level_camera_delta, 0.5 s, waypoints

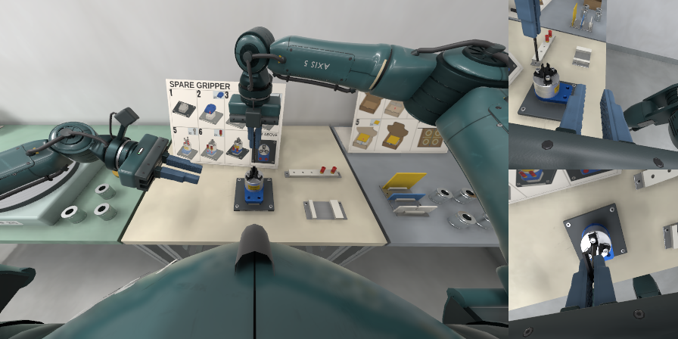R 1 292 358, -1 100 -1, 99 1 -10, 4. L -131 283 243, 92 39 -2, -2 0 -100, 20. Base. Head 0 48. Camera 1345, 0 74 67, 100 0 0

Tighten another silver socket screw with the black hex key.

R500506500500493500496 L500500500 E500500
